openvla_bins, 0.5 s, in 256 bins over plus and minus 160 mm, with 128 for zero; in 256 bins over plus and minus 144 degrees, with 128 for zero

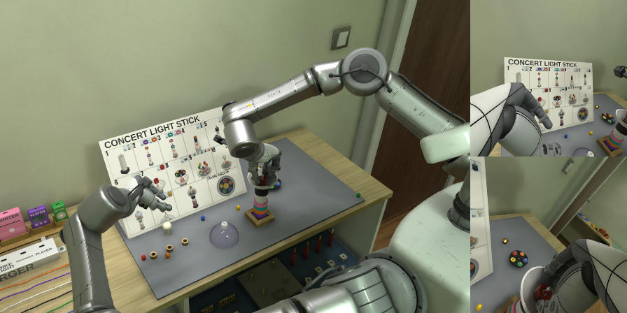R 80 58 1289, 2 77 63, 67 -48 57, 27, tips 15 29 134, 26 73 136, 6 73 135, -11 44 70. L -177 112 1093, 61 39 69, 46 53 -71, 13, tips 15 -30 134, 16 -71 135, 7 -47 80, -11 -43 71. Base. Camera 986, 3 -81 -59

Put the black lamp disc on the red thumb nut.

129 128 127 129 94 103 67 128 128 128 128 128 128 129 128 128 128 128 129 129 128 128 128 128 128 31 128 128 128 128 128 128 128 128 128 128 128 128 128 128 128
